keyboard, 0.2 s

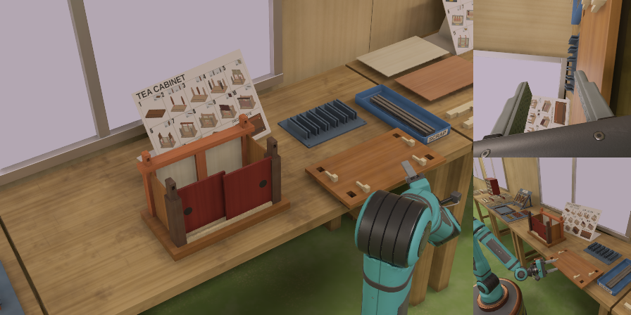R 429 1146 1444, -16 -4 99, 29 95 9, 50. Base. Camera 2042, -3 59 80, 100 5 0

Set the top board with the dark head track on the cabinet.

> a3 f26 s1 k3 q6 j5
